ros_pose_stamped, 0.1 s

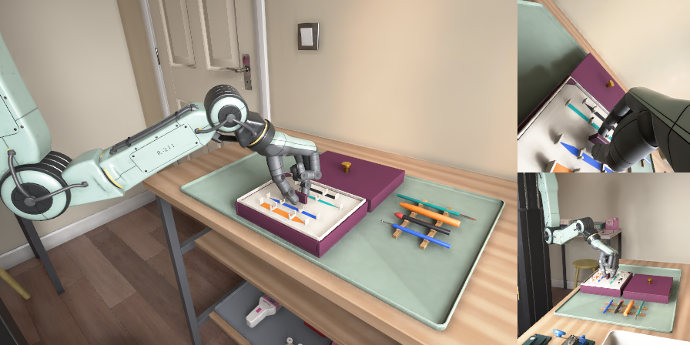R 571 -130 61, 12 -24 -96, 99 14 8, 5, tips 20 39 148, 22 73 150, 8 53 80, -13 50 71. Camera 206 -623 422, 42 79 -45, 86 -50 -7
pose: {position: {x: 0.5706, y: -0.1304, z: 0.0611}, orientation: {x: 0.653, y: 0.745, z: -0.053, w: 0.124}}
gripper: {position: 0.0053}
thumb: {thumb_x: 0.0203, thumb_y: 0.0385, thumb_z: 0.1483}
index: {index_x: 0.0223, index_y: 0.0729, index_z: 0.1503}
middle: {middle_x: 0.0083, middle_y: 0.0531, middle_z: 0.0800}
ring: {ring_x: -0.0133, ring_y: 0.0503, ring_z: 0.0713}

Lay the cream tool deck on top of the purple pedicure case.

pose: {position: {x: 0.5707, y: -0.1306, z: 0.0612}, orientation: {x: 0.653, y: 0.745, z: -0.053, w: 0.124}}
gripper: {position: 0.0060}
thumb: {thumb_x: 0.0191, thumb_y: 0.0385, thumb_z: 0.1482}
index: {index_x: 0.0213, index_y: 0.0732, index_z: 0.1504}
middle: {middle_x: 0.0082, middle_y: 0.0529, middle_z: 0.0827}
ring: {ring_x: -0.0133, ring_y: 0.0492, ring_z: 0.0739}
